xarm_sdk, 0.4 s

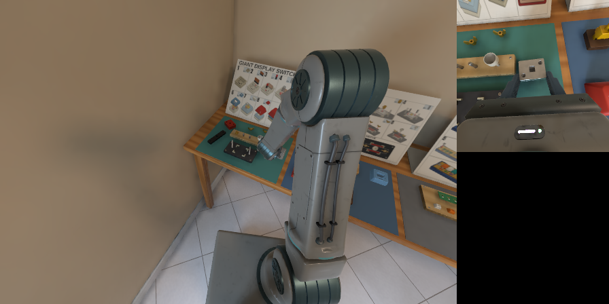R 546 17 28, 61 -23 -76, -34 -94 0, 55. Base. Camera 2 160 634, 64 8 -76, 13 -99 0
arm.set_servo_cartesian([546.2, 17.3, 28.2, 179.8, -40.8, -19.9])
arm.set_gripper_position(427)
base.move(0.0, 0.0, 0.0)

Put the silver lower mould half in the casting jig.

arm.set_servo_cartesian([544.8, 86.2, 81.4, 179.9, -40.9, -20.4])
arm.set_gripper_position(350)
base.move(-0.1, 0.0, 0.0)
